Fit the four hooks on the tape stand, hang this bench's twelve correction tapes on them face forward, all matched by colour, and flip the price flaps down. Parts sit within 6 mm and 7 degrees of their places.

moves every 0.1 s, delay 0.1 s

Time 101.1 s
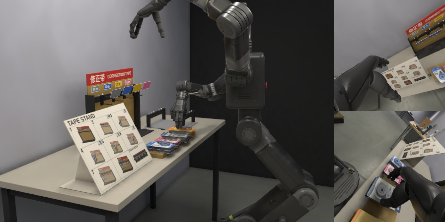C511 R520613713500600500469500405066t515506625i524587625m506587626r490540566l478539559e575579794 L482494613500600500596500474096t515512623i521394624m504394625r487393622l472396602e559483563

R500518500
R500509501
hold
hold
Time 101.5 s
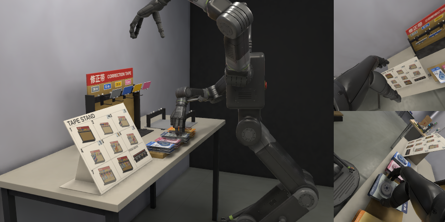C511 R520620713500600499468500405066t515506625i524587625m506587626r490540566l478539559e576580794 L482494613500600500596500474096t515512623i521394624m504394625r487393622l472396602e559483563

Rt500502500i500497500m500497500
Rt500504500i500495500m500495500
hold
Rt500504500i500495500m500495500
Rt500504500i500495500m500495500
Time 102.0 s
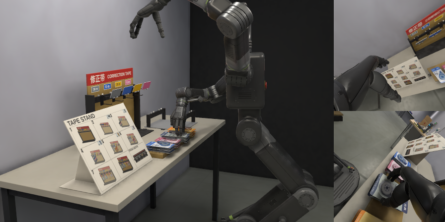C511 R520620713500600500468500405058t515510625i524583625m506583626r490540566l478539559e576580794 L482494613500600500596500474096t515512623i521394624m504394625r487393622l472396602e559483563

Rt500504500i500495500m500495500
Rt500504500i500495500m500495500
Rt500499500i500499500m500499500
Rt500509499i499496500m500496499r500500499l501500499
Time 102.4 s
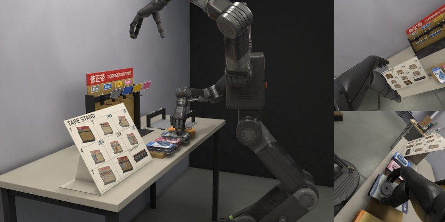C511 R520620713500600500468500405053t515511625i524579626m506578626r490540566l478539559e576580794 L482494613500600500596500474096t515512623i521394624m504394625r487393622l472396602e559483563

Rt501519498i499492499m500492498r500500497l501501497
R500498501t502527495i499488498m500489496
R500487500t502525496m500489497r500500497
R498474499500500501500t502526495i499486498m500487497r500500497l501500498
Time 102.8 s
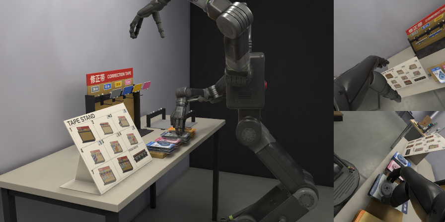C511 R520618713501600500468500405050t515513624i524578625m506578625r490540563l479540557e576580794 L482494613500600500596500474096t515512623i521394624m504394625r487393622l472396602e559483563

R490467495502500506500l501500498
R481469491503501511500t501526495i498486498r500500497l500500498
R472477487505502515500r500500497l500500498
R468487485506502517500
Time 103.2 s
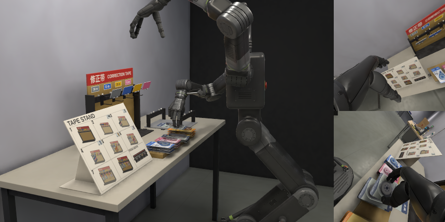C511 R512606710487599504467499406050t515513624i524578625m506577625r490540560l479540554e568577792 L482494613500600500596500474096t515512623i521394624m504394625r487393622l472396602e559482563

R466493484506502518500r500501497l500501498
R466494484506502519500
R465494484506502520500
R466495484506502520500r500501499l500501499
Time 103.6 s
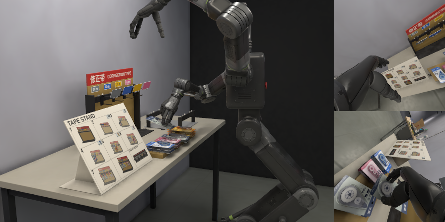C511 R497604703463592513464499407050t515513624i524578625m506577625r490541557l478541552e560580784 L482494613500600500596500474096t515512623i521394624m504394625r487393622l472396602e559482563

R466495484507502519500
R466495484507502519500
R466495484506501520500r500501499
R466496485506501520500
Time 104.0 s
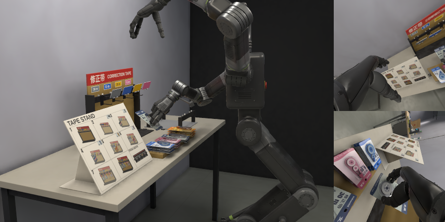C511 R482601697440577523462498407050t515513624i524578625m506577625r490541557l478542552e554583775 L482494613500600500596500474096t515512623i521394624m504394625r487393622l472396602e559482563

R466496485506502519500
R466496485506502519500r499501499l500500499
R465497484506502519500
R465497485506502519500
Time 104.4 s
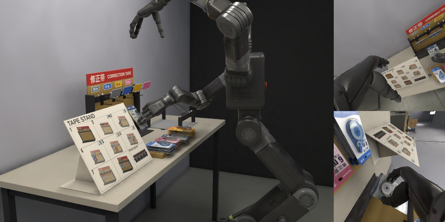C511 R467599691423557531460496408050t515513624i524578625m506577625r490542556l478542551e550586765 L482494613500600500596500474096t515512623i521394624m504394625r487393622l472396602e559482563

R464497486506502519500
R464499489507502519500e494506474
R462504496507501519500e496506477
R461507504507501519500e499507479
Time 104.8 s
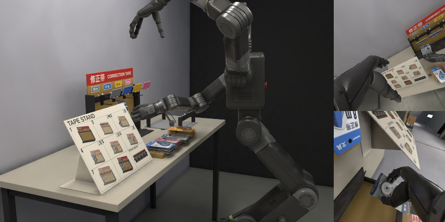C511 R451597686413532537459494409050t515513624i524578625m506577625r490543556l478542551e547588754 L482494613500600500596500474096t515512623i521394624m504394625r487393622l472396602e559482563

R468509509506501515500
R477507509504500510500
R487506507503500505500
R493503505502500503500
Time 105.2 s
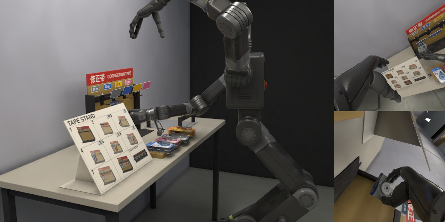C511 R440600689409515540459494409050t515513624i524578625m506577625r490543556l478542551e547590749 L482494613500600500596500474096t515512623i521394624m504394625r487393622l472396602e559482563

hold
R500500502
hold
hold
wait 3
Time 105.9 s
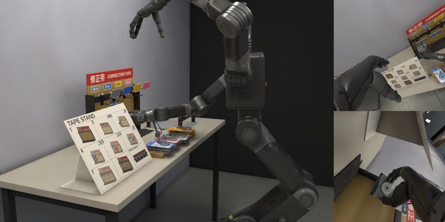C511 R440600689409514540459494409050t515513624i524578625m506577625r490543556l478542551e547591749 L482494613500600500596500474096t515512623i521394624m504394625r487393622l472396602e559482563

R495500503500500501500
R489501505
R487501506501500502500
R489501505501500503500
R490502506501500504500
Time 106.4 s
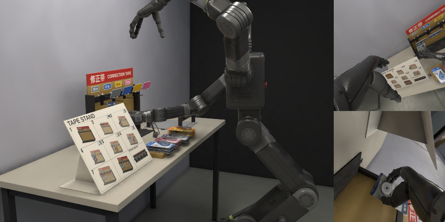C511 R435601691409512540459494409050t515513624i524578625m506577625r490543556l478542551e547590746 L482494613500600500596500474096t515512623i521394624m504394625r487393622l472396602e559482563

R488502506502500504500
R484501508502500505500
R481501509502500506500
R481502510502500506500e491492489
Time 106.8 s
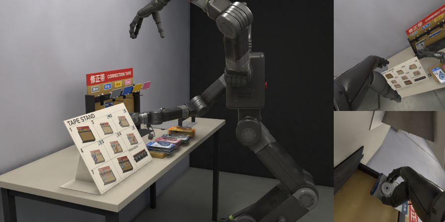C511 R429602694409505540460494409050t515513624i524578625m506577625r490543556l478542551e546590742 L482494613500600500596500474096t515512623i521394624m504394625r487393622l472396602e559482563

R482501509503501505500e486485493
R483499509503501505500e485483495
R487500507502500504500e487486494
R492499505e491489496
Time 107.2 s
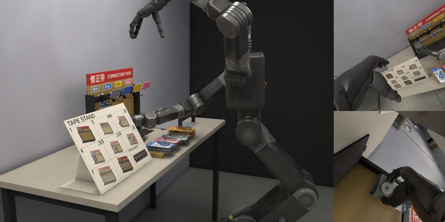C511 R422602697409497541459494409050t515513624i524578625m506577625r490543556l478542551e540585739 L482494613500600500596500474096t515512623i521394624m504394625r487393622l472396602e559482563

R496498503500500502500e494492497
R499498501500500501500e496496498
R500500501
hold
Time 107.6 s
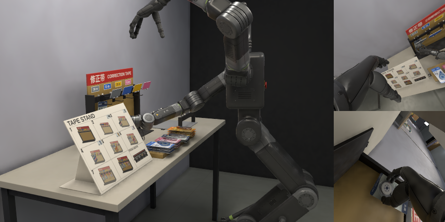C511 R420602698409495541460494409050t515513624i524578625m506577625r490543556l478542551e539583739 L482494613500600500596500474096t515512623i521394624m504394625r487393622l472396602e559482563

hold
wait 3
R502498501
hold
hold
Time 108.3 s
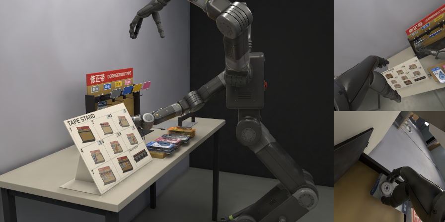C511 R420602698409495541460494409050t515513624i524578625m506577625r490543556l478542551e539583739 L482494613500600500596500474096t515512623i521394624m504394625r487393622l472396602e559482563

hold
R501500501
Rt501520497i499490499m500490498
R501500500t500507500i500497500m500497500
Rt500499500i500501500m500501500
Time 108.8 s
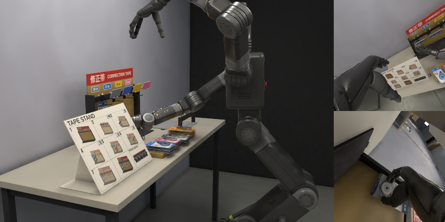C511 R420602698409495541460494409050t515513624i524578626m506578626r490543556l478542551e539583739 L482494613500600500596500474096t515512623i521394624m504394625r487393622l472396602e559482563

Rt500499500i500501500m500501500
Rt500499500i500502500m500502500
Rt500498500i500502500m500502500
Rt500495500i500506500m500506500r500499502l500499501
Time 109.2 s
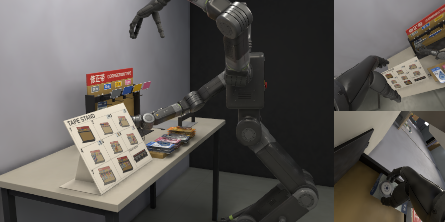C511 R420603698409495541460494409055t515510625i525581626m506580626r490543556l478542551e539583739 L482494613500600500596500474096t515512623i521394624m504394625r487393622l472396602e559482563

Ri499506500m500507500r501497503
Rt500498500r500498506l500499504
Rr500499504l501499503
Rt500499500i500502500m500502500r500500503l501499506e498498502
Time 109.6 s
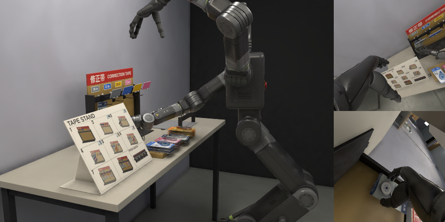C511 R420602698409495541460494409065t515507625i524586626m506587626r490540561l478540554e539583739 L482494613500600500596500474096t515512623i521394624m504394625r487393622l472396602e559482563

R506497499499500496500r500501504e500499509
R512493497497500491500l501499504e502500517
R518489494496500488500r500501503l500500502e503498521
R520488492496500486500r500500502
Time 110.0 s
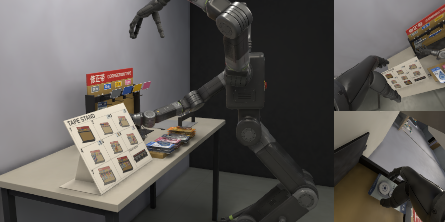C511 R424601697409505541459495409067t515506625i524588626m506588626r490541564l479539559e539582745 L482494613500600500596500474096t515512623i521394624m504394625r487393622l472396602e559482563

R521486491495499484500l500500501
R523483491494499482500r500499501
R527482493494499480500
R532485496494500480500
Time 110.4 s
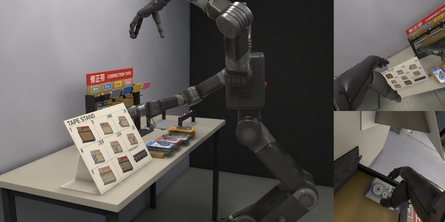C511 R433596693412529538459498409067t515506625i524588626m506588626r490540566l478539560e537574755 L482494613500600501596500474096t515512623i521394624m504394625r487393622l472396602e559482563

R539490502493500480500
R546496509492500480500
R550501515491500480500
R551503518491501480500
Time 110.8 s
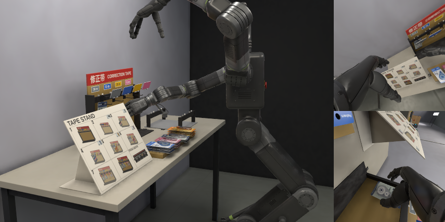C511 R451595695424555533460500408067t515506625i524588626m506588626r490540566l478539560e539568767 L482494613500600501596500474096t515512623i521394624m504394625r487393622l472396602e559482563

R552505518491501480500
R553505518491501481500
R554506519491501480500
R553506520492501480500
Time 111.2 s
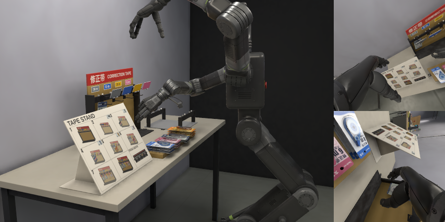C511 R474598701442577525460500408067t515506625i524588626m506588626r490540566l478539560e547567780 L482494613500600501596500474096t515512623i521394624m504394625r487393622l472396602e559482563

R552506520492501480500
R552506520491501480500
R551507519491501480500
R551507519491501481500
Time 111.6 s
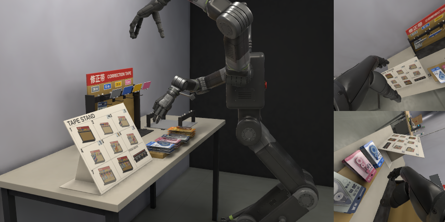C511 R496601708465592516460500408067t515506625i524588626m506588626r490540566l478539560e558566791 L482494613500600501596500474096t515512623i521394624m504394625r487393622l472396602e559482563

R550509517491501481500
R546512514491501480500
R536514508492501482500
R524514503494501485500
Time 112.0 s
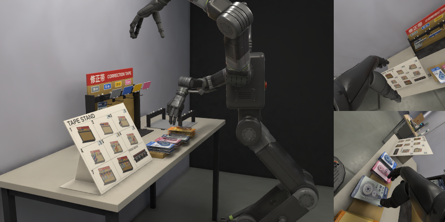C511 R516606713489599504460500408067t515506625i524588626m506588626r490540566l478539560e570566799 L482493613500600501596500474096t515512623i521394624m504394625r487393622l472396602e559482563

R514511499496500490500
R507507499497500494500
R503504499
R501501500500501498500
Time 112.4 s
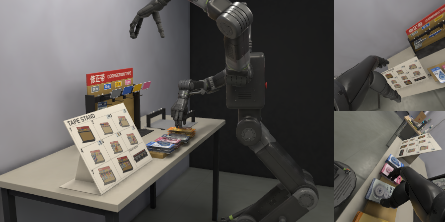C511 R520609712499600500460499409067t515506625i524588626m506588626r490540566l478539560e572567800 L482494613500600501596500474096t515512623i521394624m504394625r487393622l472396602e559482563

R500500501
R499499501500500500500
hold
hold
hold
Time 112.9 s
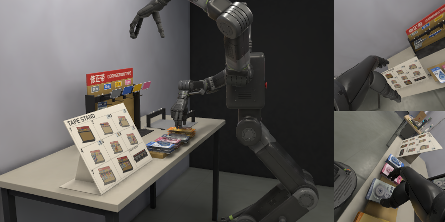C511 R520610712500600500459500409067t515506625i524588626m506588626r490540566l478539560e571567799 L482494613500600500596500474096t515512623i521394624m504394625r487393622l472396602e559482563

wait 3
R500500501
hold
hold
R500500500
hold
hold
R500505501500497500500
R499512501499493500500
R499521501499490499500
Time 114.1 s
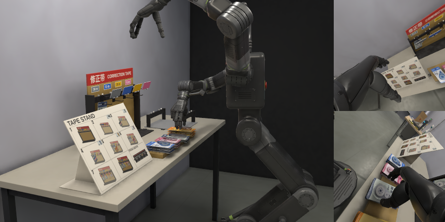C511 R520612712500600500464500407067t515506625i524588626m506588626r490540566l478539560e571568799 L482494613500600500596500474096t515512623i521394624m504394625r487393622l472396602e559482563

R499527501500489500500
R499526501500492500500
R500522500
R500512501
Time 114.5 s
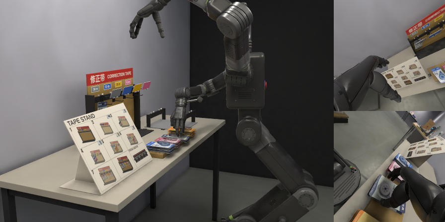C511 R520622712501600499474500403067t515506625i524588626m506588626r490540566l478539560e571571797 L482494613500600500596500474096t515512623i521394624m504394625r487393622l472396602e559482563

hold
hold
Rt500502500i500498500m500497500
Rt500504500i500496500m500495500
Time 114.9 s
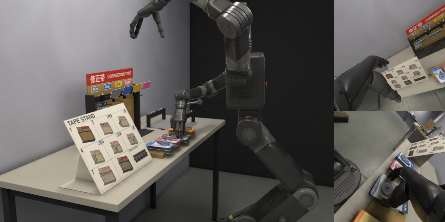C511 R520623712500600499474500403067t515506625i524588626m506588626r490540566l478539560e571572797 L482494613500600501596500474096t515512623i521394624m504394625r487393622l472396602e559482563

hold
Rt500504500i500496500m500495500
Rt500503500i500496500m500494500
Rt500504500i500496500
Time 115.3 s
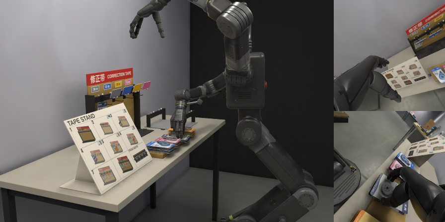C511 R520623712500600499474500403057t515510625i524583626m506582626r490540566l478539560e571572797 L482494613500600500596500474096t515512623i521394624m504394625r487393622l472396602e559482563

Ri500495500m500494500
Rt500499500i500495500m500499500
Ri500495500
Rt500505500i500498500m500497499
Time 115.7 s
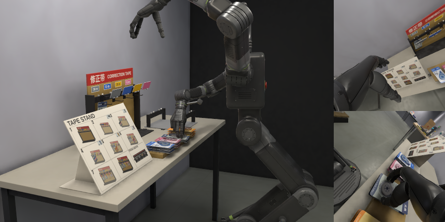C511 R520623712500600499474500403054t515510625i524578626m506579626r490540566l478539560e571572797 L482494613500600500596500474096t515512623i521394624m504394625r487393622l472396602e559482563

Rt501516498i499495499m500493498r500500498l501500498
Rt501526496i499491498m500488497r500500497
R500497500t501526496i499489498m500488497l501501497
R500486500t501526495i499487498m500485496r500500497e496492503
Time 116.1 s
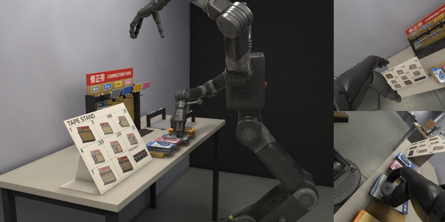C511 R520623712500600500474500404050t516513624i524578625m506578625r490540564l479539557e571572797 L482494613500600500596500474096t515512623i521394624m504394625r487393622l472396602e559482563

R499473500500500501500r500500497l501500497
R494463498501500503500l500500498
R488461495502500506500r500500497l500500498
R478469489503501512500l500500498
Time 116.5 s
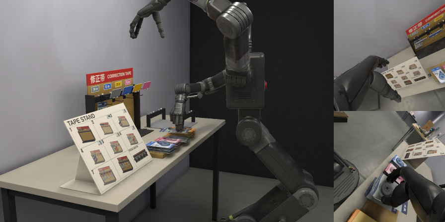C511 R517610711496600501474500404049t516513624i524578625m507577625r490540560l479540555e567566798 L482493613500600500596500474096t515512623i521394624m504394625r487393622l472396602e559483563

R470483486505503517500
R465490483506503520500r500501497l500501498
R465493484506503520500
R465494484506503520500
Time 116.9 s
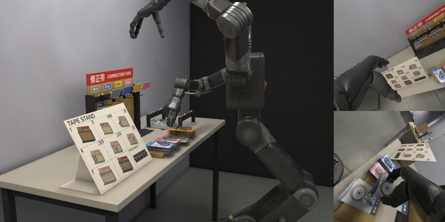C511 R503605705472595509470500405049t516513624i524578625m507577625r490541557l479540552e559567792 L482494613500600500596500474096t515512623i521394624m504394625r487393622l472396602e559483563

R465495484506503520500
R465495484506503520500r500501499l500501499
R464495484506503520500
R465495484506503520500
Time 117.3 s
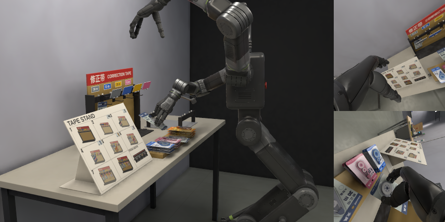C511 R487602699448583519466500406049t516513624i524578625m507577625r490541556l478541551e552571783 L482494613500600500596500474096t515512623i521394624m504394625r487393622l472396602e559483563

R465496484506502521500r499502499
R465496484506502521500
R464496484506503520500
R464496484506503520500
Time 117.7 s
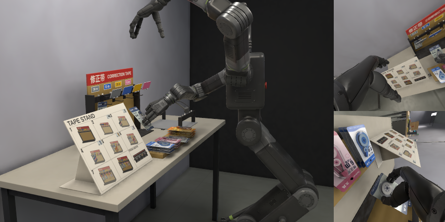C511 R472600692428564527463498407049t516513624i524578625m507577625r490543556l478542551e547576773 L482494613500600500596500474096t515512623i521394624m504394625r487393622l472396602e559482563

R464497484506503521500
R463498486506503521500e493512471
R462499488506503520500
R460503495507502520500
